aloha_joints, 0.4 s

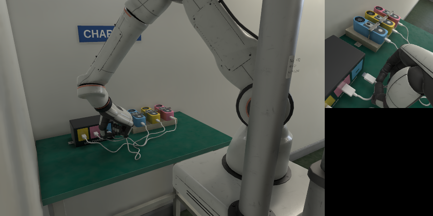R joints -38 31 108 -63 60 142, 585 229 42, 29 16 -94, 18 -98 -12, 0, tips 24 57 154, 26 76 156, 9 62 97, -14 59 86, -30 57 78. Torso joints 472. Base. Camera -277 476 460, 82 -47 -31, -50 -87 -1
[-0.657, 0.545, 1.892, -1.094, 1.055, 2.473, 0.00, 0.024, 0.057, 0.154, 0.026, 0.076, 0.156, 0.009, 0.062, 0.097, -0.014, 0.059, 0.086, -0.030, 0.057, 0.078, 0.472, 0.000, 0.000, 0.000]

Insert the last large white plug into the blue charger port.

[-0.651, 0.553, 1.881, -1.094, 1.056, 2.467, 0.00, 0.025, 0.060, 0.153, 0.027, 0.073, 0.155, 0.009, 0.062, 0.096, -0.014, 0.058, 0.086, -0.029, 0.057, 0.078, 0.472, 0.000, 0.000, 0.000]
